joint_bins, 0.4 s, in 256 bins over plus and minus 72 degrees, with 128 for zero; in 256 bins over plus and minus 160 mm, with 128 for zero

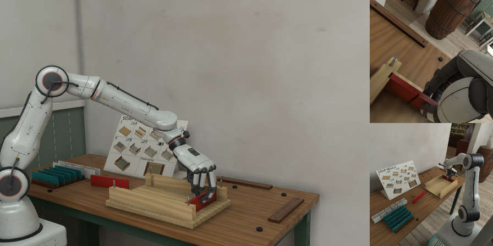R joints 38 19 101 -59 51 67, 492 -467 66, -1 -3 -100, 0 -100 3, 6, tips 22 52 176, 33 79 178, 9 79 178, -14 61 80, -31 59 72. Torso joints 400. Base. Camera -674 -1200 558, 81 56 -16, 56 -83 -2

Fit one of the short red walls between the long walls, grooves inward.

128 128 128 128 128 128 18 124 101 139 131 143 134 129 142 135 128 128 128 128 128 128 128 128 128 128
